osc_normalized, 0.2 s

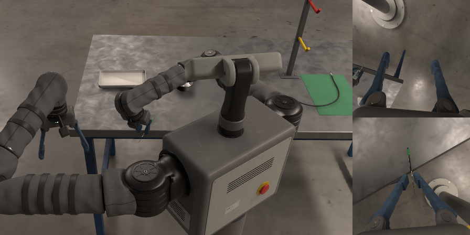R 515 -53 31, 27 -39 -88, -82 -57 0, 16. L 430 300 177, 0 0 -100, 35 94 0, 124. Camera -491 585 1090, 60 -48 -64, -60 -80 4

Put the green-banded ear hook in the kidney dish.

[-0.008, 0.002, -0.071, 0.000, 0.000, 0.000, 0.74, 0.000, 0.000, 0.000, 0.000, 0.000, 0.000, -1.00]
